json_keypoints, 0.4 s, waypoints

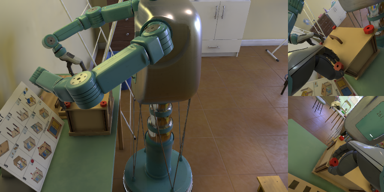R 453 -137 929, -1 0 -100, -99 10 1, 36, tips 15 22 124, 24 73 126, 6 72 125. L 450 132 929, 0 0 -100, 23 97 0, 36, tips 15 -21 124, 24 -72 125, 7 -72 125. Base. Camera 123 1048 1597, -3 -82 -57, -100 4 -1
{"right": {"points": [453.6, -137.5, 1048.5, 480.6, -140.0, 928.4, 425.2, -134.3, 928.7], "thumb": [15.2, 21.6, 124.3], "index": [23.9, 72.7, 125.7], "middle": [6.3, 71.9, 124.9]}, "left": {"points": [450.4, 132.5, 1049.2, 456.6, 159.6, 929.2, 444.0, 105.2, 929.2], "thumb": [15.4, -21.2, 124.4], "index": [24.0, -71.9, 125.3], "middle": [6.6, -72.1, 125.0]}, "base": [0.0, 0.0, 0.000]}

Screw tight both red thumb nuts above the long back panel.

{"right": {"points": [453.2, -137.3, 1047.8, 479.6, -141.8, 927.7, 425.8, -132.4, 927.9], "thumb": [15.3, 21.6, 124.4], "index": [24.0, 72.6, 125.7], "middle": [6.4, 72.0, 124.8]}, "left": {"points": [451.1, 133.0, 1048.8, 456.1, 160.1, 928.8, 446.0, 105.7, 928.8], "thumb": [15.4, -21.3, 124.3], "index": [24.1, -73.1, 125.3], "middle": [6.6, -72.0, 125.0]}, "base": [-0.3, 0.3, 0.000]}
